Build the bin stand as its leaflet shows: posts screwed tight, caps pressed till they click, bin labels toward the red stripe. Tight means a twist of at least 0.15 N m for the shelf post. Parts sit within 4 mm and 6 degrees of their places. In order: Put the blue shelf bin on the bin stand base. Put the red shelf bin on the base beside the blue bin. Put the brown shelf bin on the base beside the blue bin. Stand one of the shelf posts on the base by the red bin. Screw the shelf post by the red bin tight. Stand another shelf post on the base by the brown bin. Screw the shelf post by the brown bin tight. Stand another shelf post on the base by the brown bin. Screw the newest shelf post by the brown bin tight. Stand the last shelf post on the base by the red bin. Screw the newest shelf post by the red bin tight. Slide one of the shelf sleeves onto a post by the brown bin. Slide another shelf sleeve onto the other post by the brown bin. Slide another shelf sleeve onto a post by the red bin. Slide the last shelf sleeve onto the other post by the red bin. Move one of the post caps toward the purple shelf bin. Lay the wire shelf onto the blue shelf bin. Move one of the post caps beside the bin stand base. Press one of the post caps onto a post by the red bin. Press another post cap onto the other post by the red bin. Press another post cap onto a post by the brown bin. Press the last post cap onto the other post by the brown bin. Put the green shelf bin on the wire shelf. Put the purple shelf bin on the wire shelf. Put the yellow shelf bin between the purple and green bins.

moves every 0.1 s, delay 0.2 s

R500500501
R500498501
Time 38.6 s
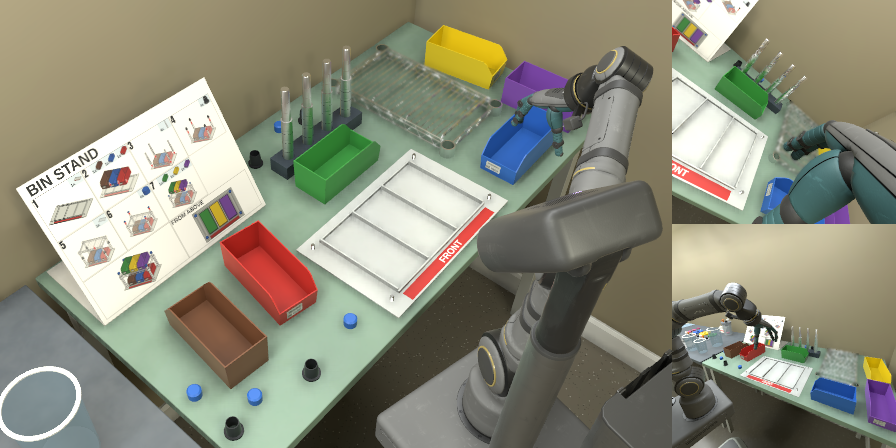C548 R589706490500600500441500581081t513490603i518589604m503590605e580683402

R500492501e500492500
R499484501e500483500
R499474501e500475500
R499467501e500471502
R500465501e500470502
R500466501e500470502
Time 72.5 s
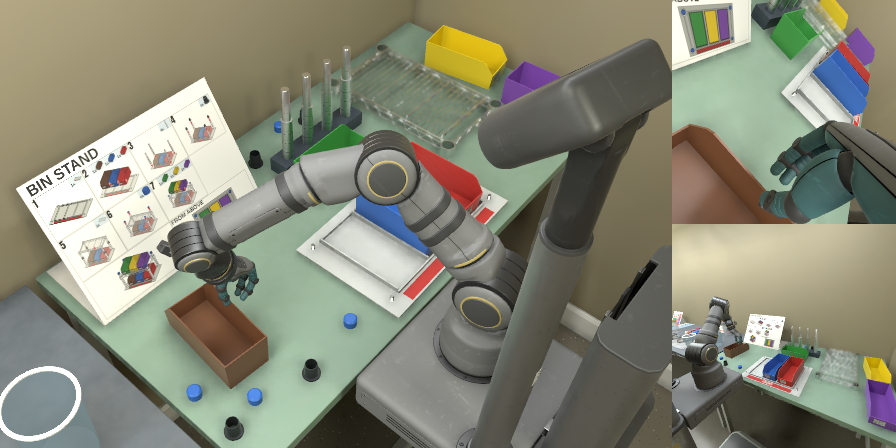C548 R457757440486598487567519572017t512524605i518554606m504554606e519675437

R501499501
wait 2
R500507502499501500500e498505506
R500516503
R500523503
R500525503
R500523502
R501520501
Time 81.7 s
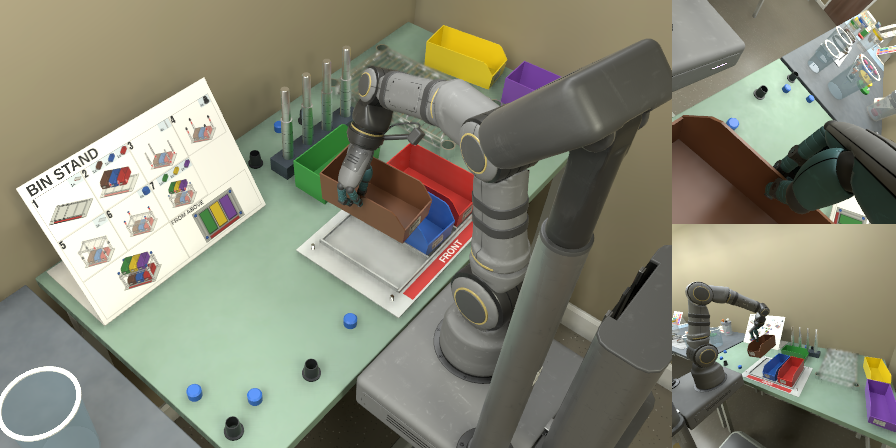C548 R512737479512598514438519424000t512534604i518542605m504543605e554657431

hold
hold
hold
hold
R499501501499502501500
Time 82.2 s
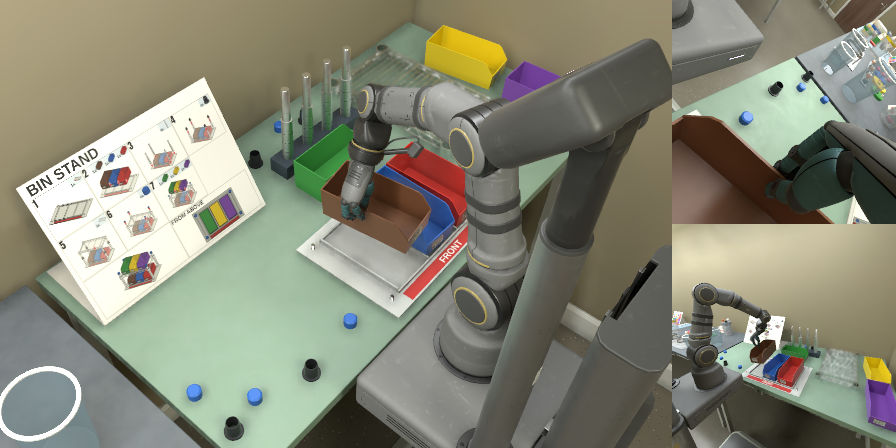C548 R513745479512598515442519421000t512534604i518542605m504543605e552658434

R499503501498505502500
R499508501496508503500
R500515501495510504500
R500525501496508503500
R500534501
R500539501
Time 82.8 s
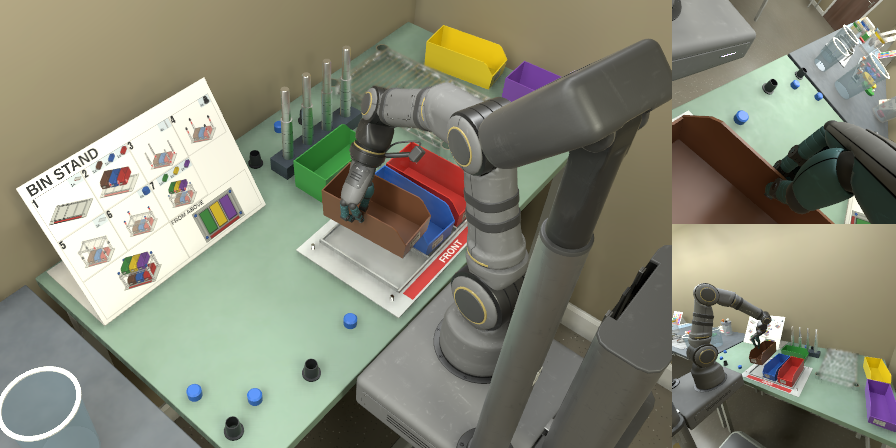C548 R513747479510599511437515424000t512534604i518542605m504543605e551659435

R500539500
R500534500
R500528500
R500520500
R500514500
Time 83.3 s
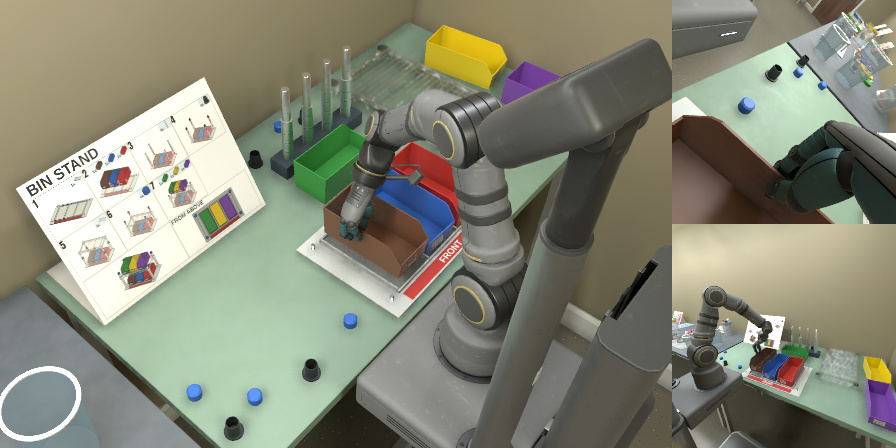C548 R513761480509599508433512427000t512534604i518542605m504543605e547662442

Rt507535478m500489494
hold
hold
hold
R500501501t503519491i498487494m497494497
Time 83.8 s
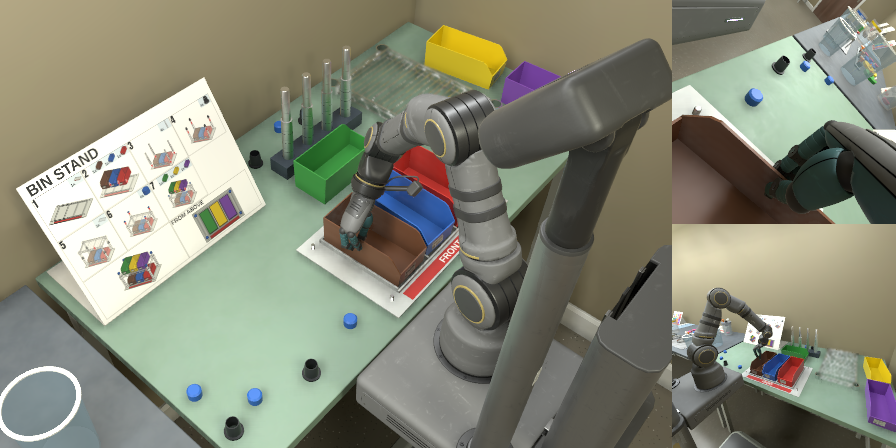C548 R512767479509599508433512427000t513534604i518542605m507543605e545663445

R500502501t499500500i500499500m500499500
R500501501t500499500i500501500m501501500
Rt500499500i499502500m502502500
R500499501t500499500i500502500m501502500
Rt500498500i500506501m501503500
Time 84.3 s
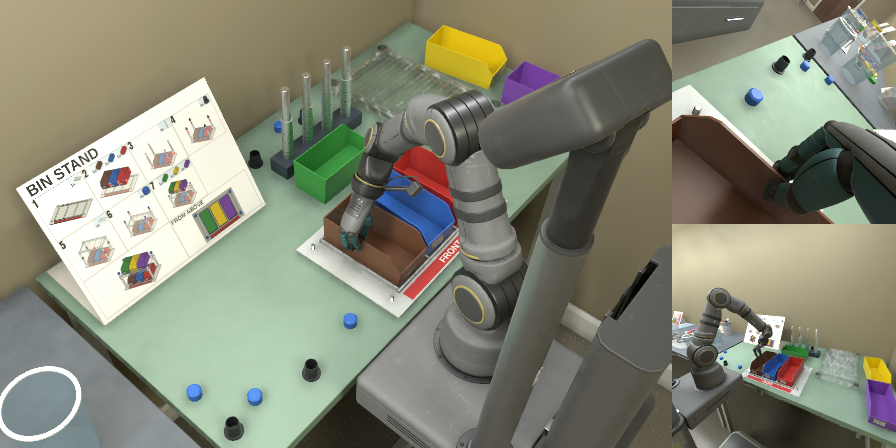C548 R512767479509599509433512427000t513531605i519543606m507544605e545663445

Rt500493500i500514500m500508500
R500499500t501493499i500516499m498508500
R500499500t500496499i500512499m497506500
Rt500499500i500503499m496502500
hold
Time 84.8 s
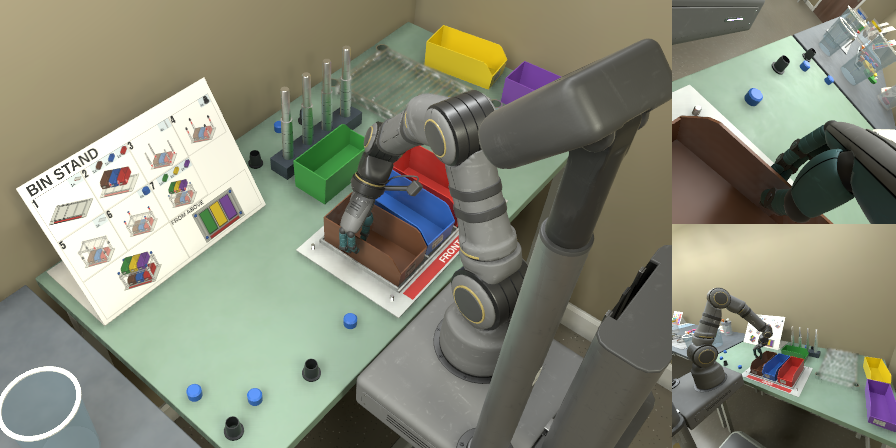C548 R512767480509599509433512427015t513525604i518553605m507552605e545663445

hold
R501490500499500500500t500494500i499505500m499507500
R501478500t500491500i500509500m500510500
R501461501m500509500
R500447501499501500500i500505500
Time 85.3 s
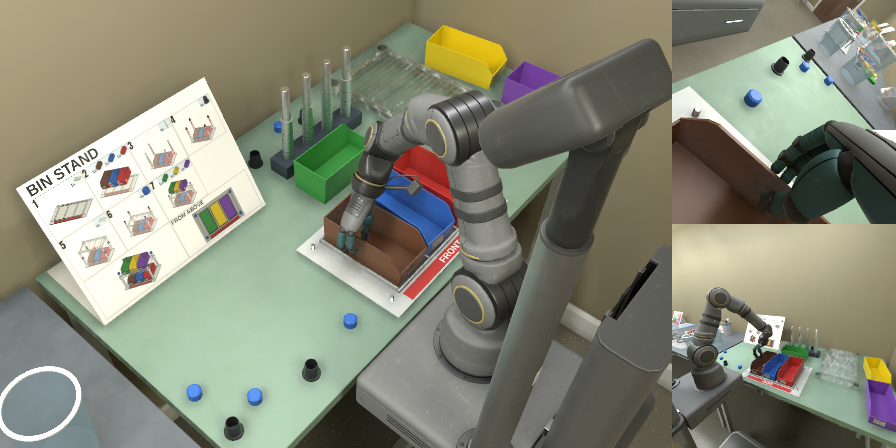C548 R513766479509599508433512427021t512523604i518556605m504556605e545663444

R499434503499502500500
R497425506499504500500
R492423517499511500500
R486426529499520501500
R479439543498530502500
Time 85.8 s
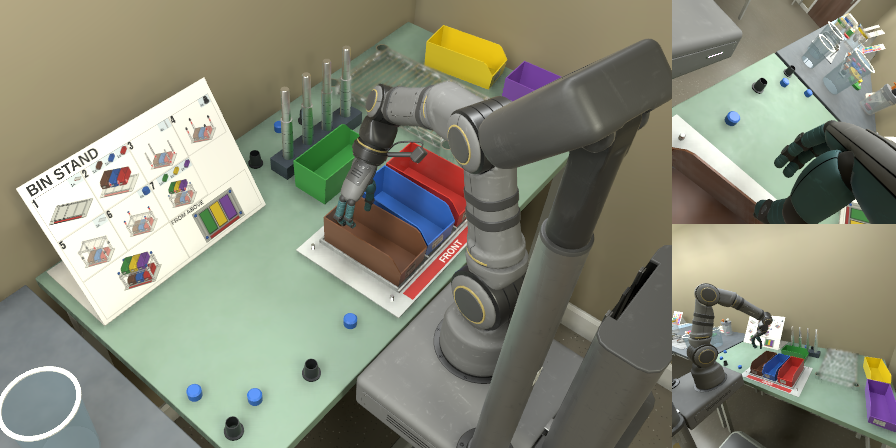C548 R512743480509599507431511428035t512516604i518563605m504563605e552659436

R473453553498538502500
R469469560498543503500
R467481563499545503500
R467490564500546503500
R467496564501546503500
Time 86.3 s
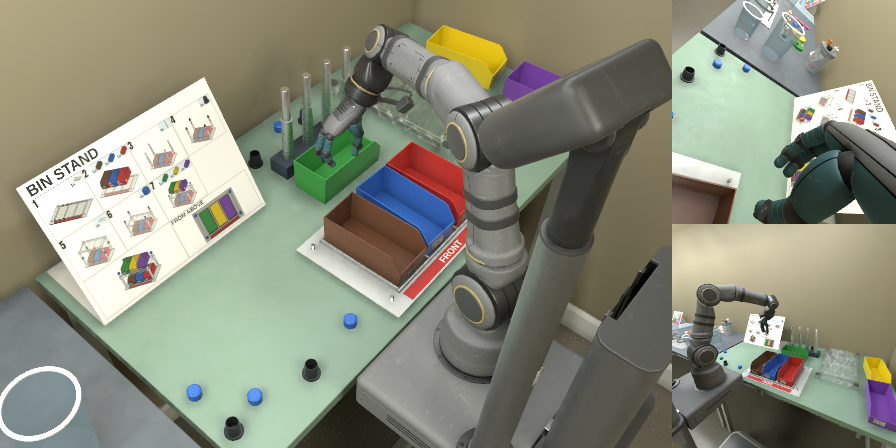C548 R503723497509600501407509463035t512516604i518563605m504563605e551659437

R467499564501546504500
R467501564502546504500
R467501564502546504500
R467501563502545503500
R469501561503543503500
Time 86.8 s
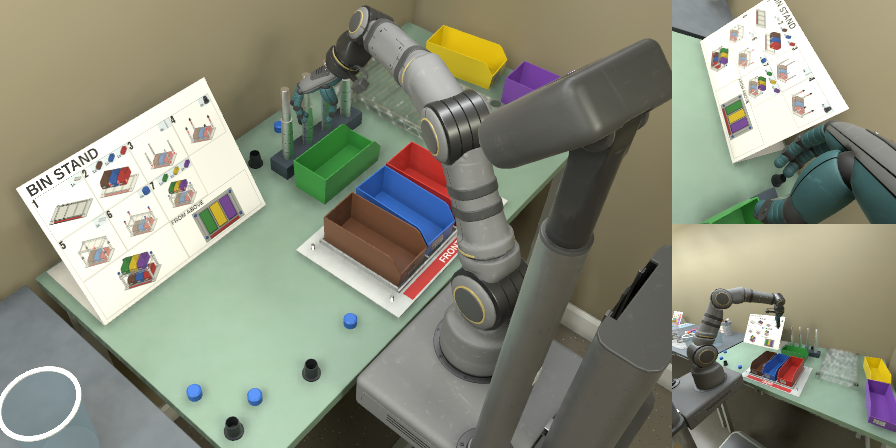C548 R491721521505600497403506523035t512516604i518563605m504563605e544665447

R470501556503540502500
R474501549503536502500
R477501542503531502500
R481501533503524501500
R485501525502518501500
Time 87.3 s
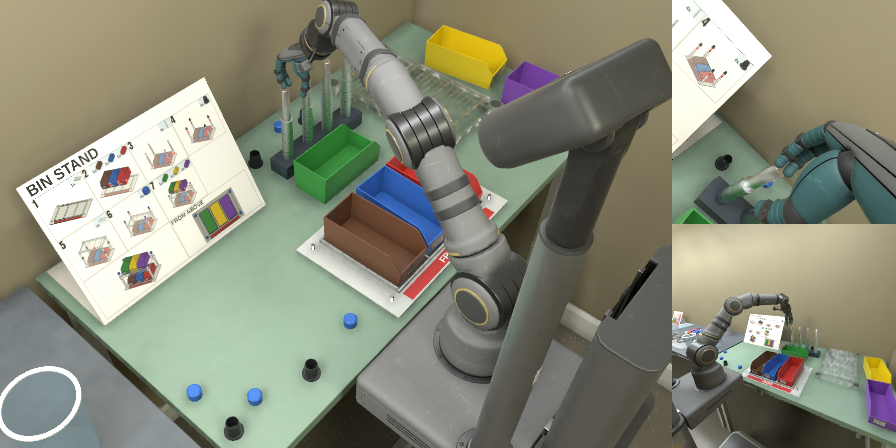C548 R480721543501600497429503570035t512516604i518563605m504563605e533676456

R490501516502512501500
hold
hold
hold
R500500500500500500500
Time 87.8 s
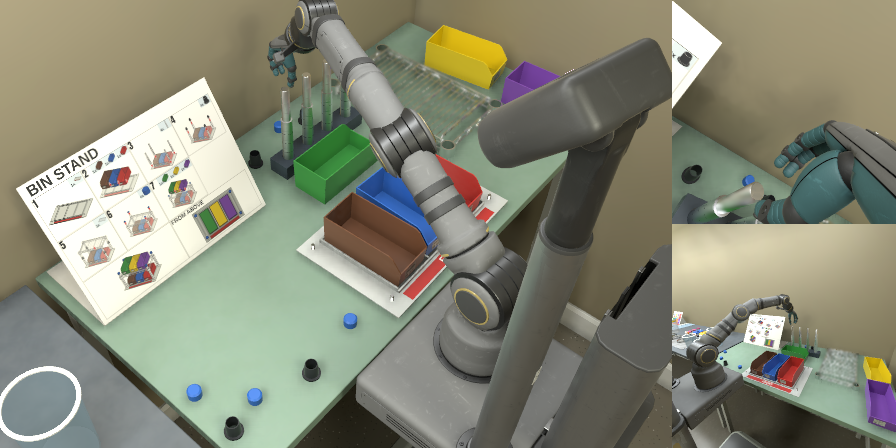C548 R475721551500600499444500583035t512516604i518563605m504563605e527686462

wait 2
R500517500
R500534499500499499500
R500548499
R501551499
R501548499
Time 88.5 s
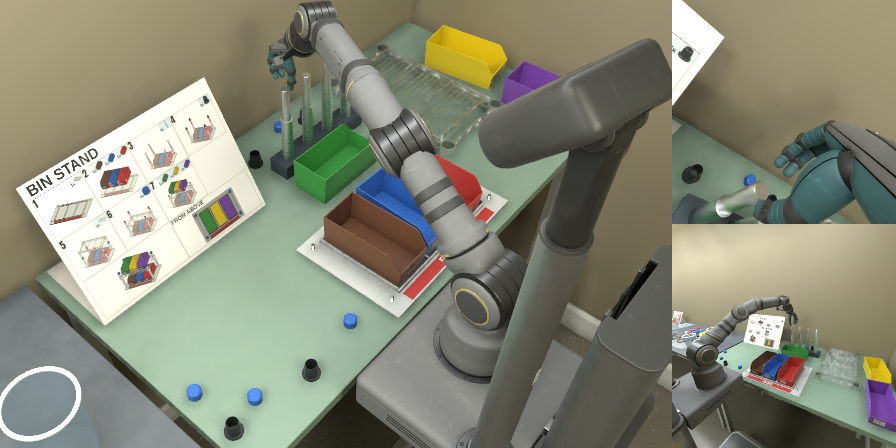C548 R475725551500600499445500583035t512516604i518563605m504563605e527686462

R501543499
R501532500
R501520500
hold
hold
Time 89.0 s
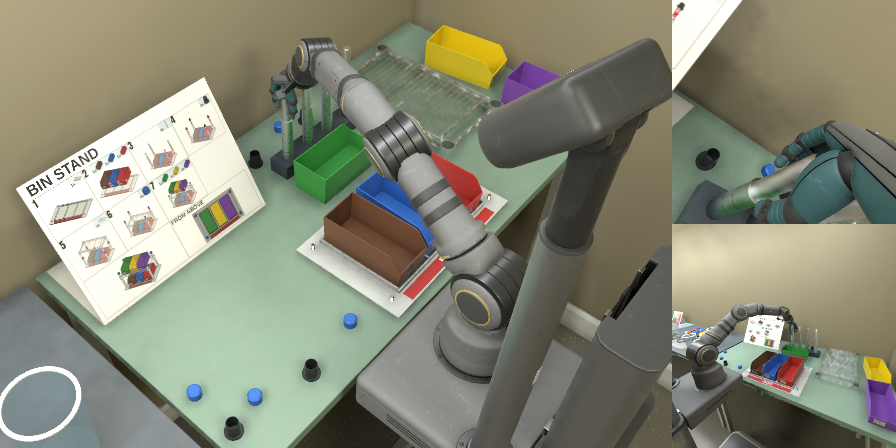C548 R475743551501600499444501583035t512516604i518563605m504563605e525687461

R500501500
hold
hold
Rt500505500i500496500m500495500
hold
Rt500505500i500496500m500495500
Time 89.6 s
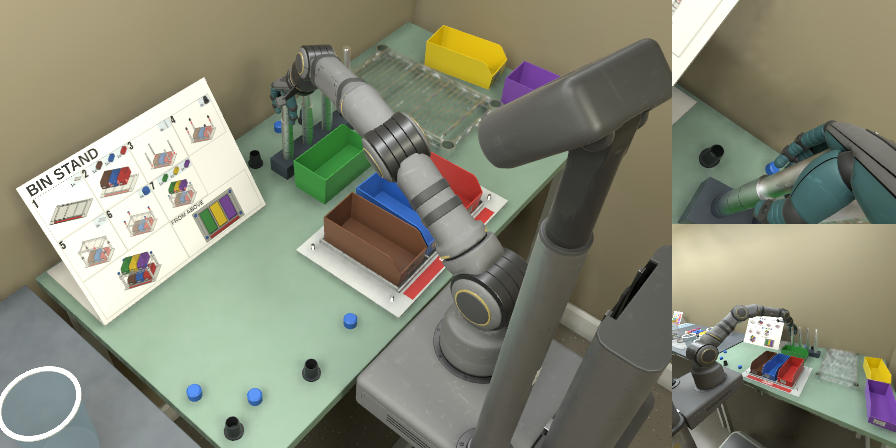C548 R475745551501600500444501583035t512516604i518563605m504563605e525687461

Rt500504500i500496500m500495500
Rt500504500i500496500m500495500
Rt500504500i500496500m500495500
Rt500504500i500495500m500495500
Rt500499500i500496500m500495500
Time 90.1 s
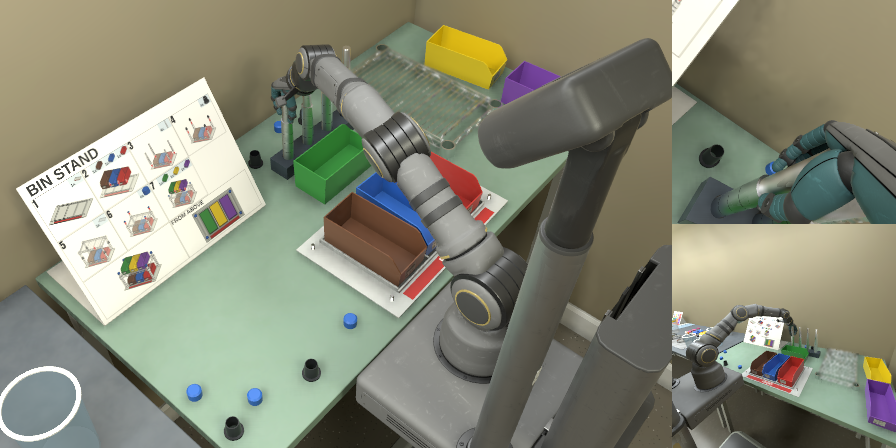C548 R475745551501600500444501583021t513522604i518557605m504555605e525687461

Ri500495500m500495500
Ri500495500m500495500
Ri500495500m500495500
Ri500495500
Rt500504499i500499499m500499499
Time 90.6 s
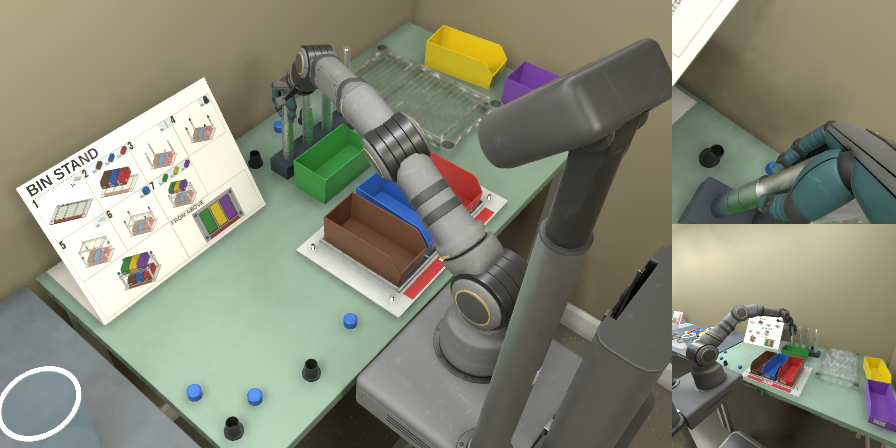C548 R475745551501600500444501583015t512521605i518550605m504548606e525687461

Rt501509498i500497498m500499498
Rt501513497i499495498m500498498
Ri499494498m500496498
R501496500
R501490500i500493497
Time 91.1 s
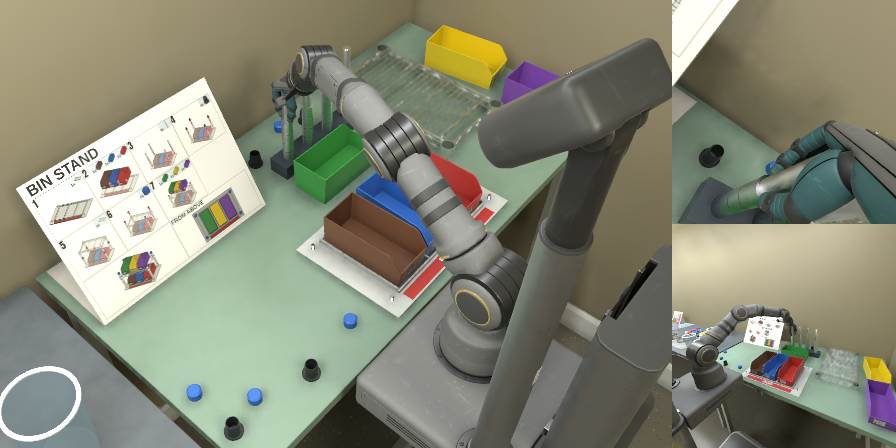C548 R475745551501600500444501583013t513523604i518549605m504548605e525687461

R501479500
R500468500
R502455500
R505443499
R515437497500499500500
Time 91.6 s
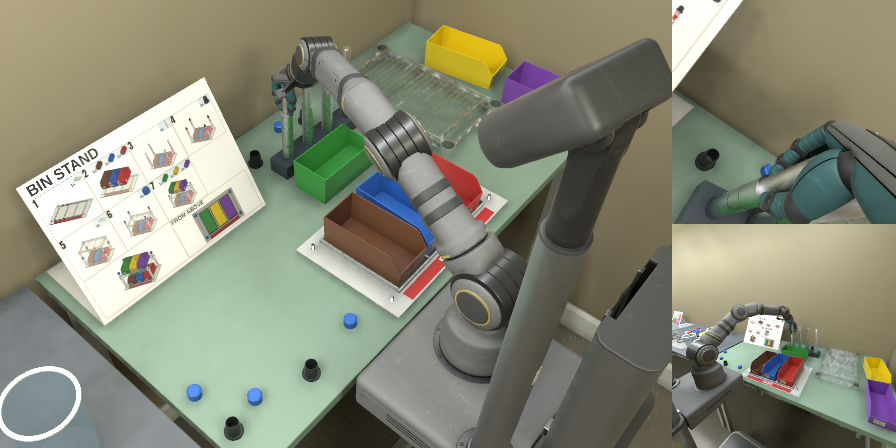C548 R475739551501600500444501583012t513523604i518549605m503547605e525686460

R528437493
R542443489500497500500e520467483
R554452487500497500500
R562462485500496500500
R568471484500495500500
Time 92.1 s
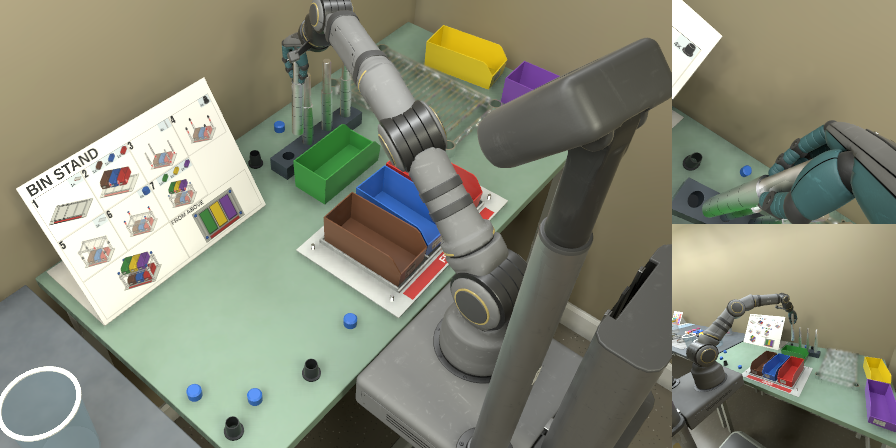C548 R484717549501600500443500582012t513523604i518549605m503547605e530679458

R571478483500495500500
R573484482500495500500
R573488482500495500500
R573492482499495500500
R573495482499495500500
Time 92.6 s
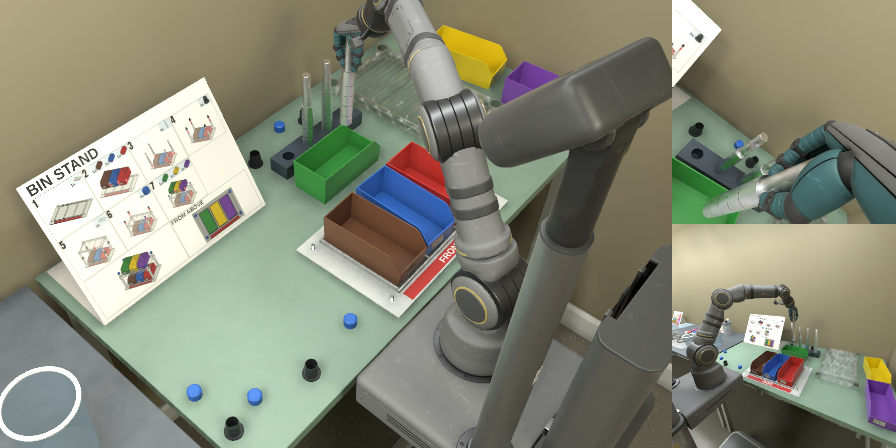C548 R510707543500600501438499578012t513523604i518549605m503547605e543665448

R573497482499495500500
R573499482500495500500
R574501482500495499500
R574504483500495499500
R573507483500495500500
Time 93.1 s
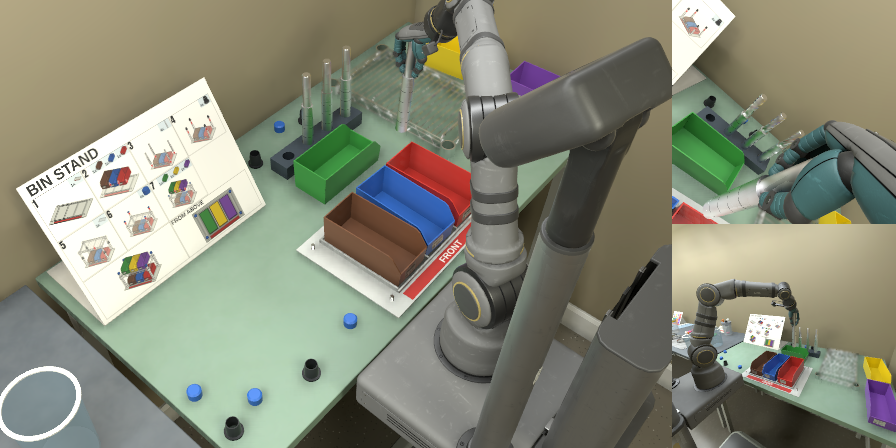C548 R539705536499600501433499574012t513523604i518549605m503547605e555660440

R572511483499495500500
R571516483499495500500
R568524484499495500500
R563534485500496500500
R552544488500497500500
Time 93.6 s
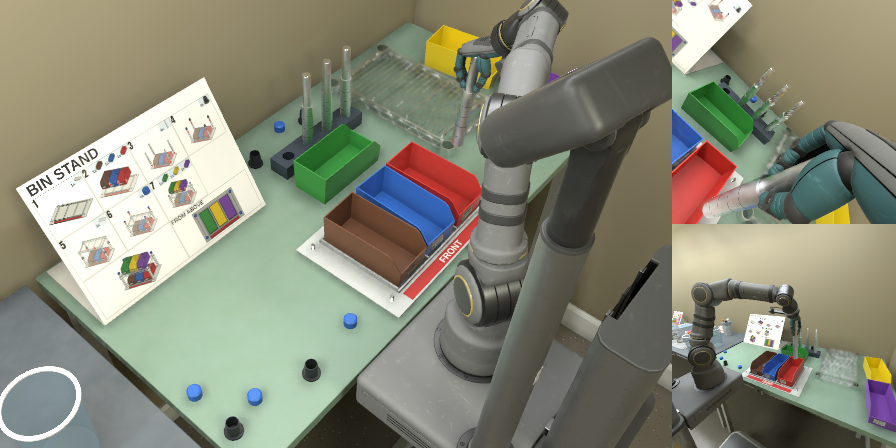C548 R567709529500600500428499569012t513523604i518549605m503547605e561659439

R537553491
R522556495500499499500
R510554497500499499500
R504546499
R501537500e498508514
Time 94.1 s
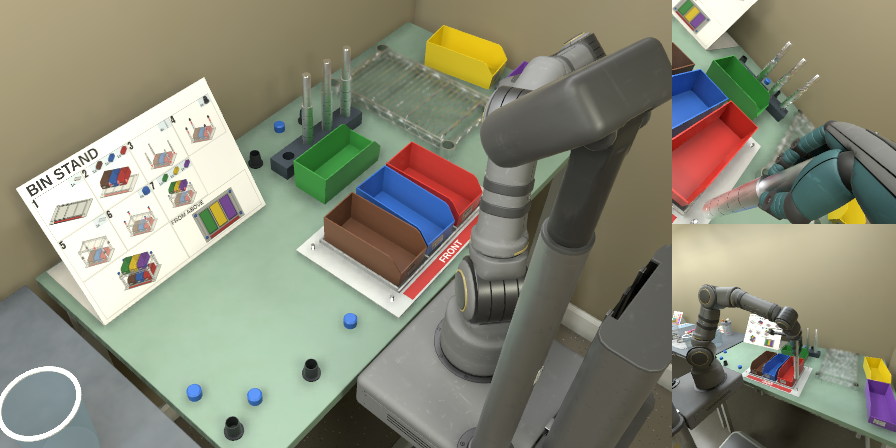C548 R584728525499600501425499566012t513523604i518549605m503547605e564661445

R499525500
R499515500
hold
hold
hold
